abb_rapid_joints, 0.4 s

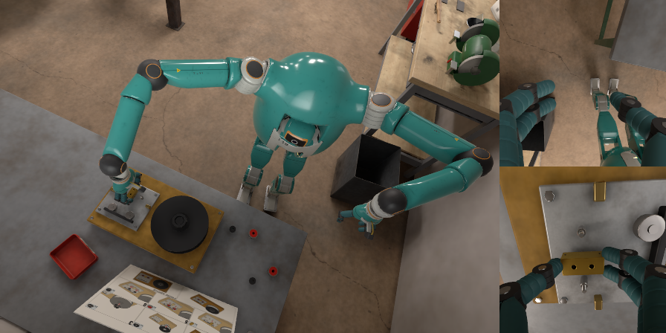R joints 89 87 -99 72 111 -68 10, 471 -549 93, 0 0 -100, 98 -18 0, 43, tips 0 -30 145, 12 29 147, -12 30 146. L joints 106 80 -85 117 -75 82 -34, 413 243 215, 1 0 -100, -3 -100 0, 62, tips 0 40 146, 12 -39 146, -12 -39 147. Torso joints 470. Base. Camera 752 -181 1103, -45 3 -89, -22 97 14
T_ROB_R: MoveAbsJ [88.6,86.9,-99.3,72.4,110.6,-68.1,9.6], vmax, fine, tool0;
T_ROB_R: g_MoveTo 42.9;
T_ROB_R: Set_thumb [0.0,-30.5,145.5];
T_ROB_R: Set_index [11.5,29.3,146.6];
T_ROB_R: Set_middle [-11.5,29.7,146.4];
T_ROB_L: MoveAbsJ [106.0,79.8,-85.1,117.0,-75.4,82.3,-33.5], vmax, fine, tool0;
T_ROB_L: g_MoveTo 61.7;
T_ROB_L: Set_thumb [0.0,40.0,145.6];
T_ROB_L: Set_index [11.5,-39.0,146.5];
T_ROB_L: Set_middle [-11.5,-38.7,146.6];
Set_torso [470.1];
Set_base [0.0,0.0,0.0];

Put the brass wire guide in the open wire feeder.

T_ROB_R: MoveAbsJ [88.2,86.6,-99.3,72.3,110.5,-67.8,9.6], vmax, fine, tool0;
T_ROB_R: g_MoveTo 28.2;
T_ROB_R: Set_thumb [0.0,-18.5,142.6];
T_ROB_R: Set_index [11.5,19.5,144.6];
T_ROB_R: Set_middle [-11.5,19.8,144.4];
T_ROB_L: g_MoveTo 62.1;
T_ROB_L: Set_thumb [0.0,40.2,145.7];
T_ROB_L: Set_index [11.5,-39.3,146.5];
T_ROB_L: Set_middle [-11.5,-39.4,146.6];
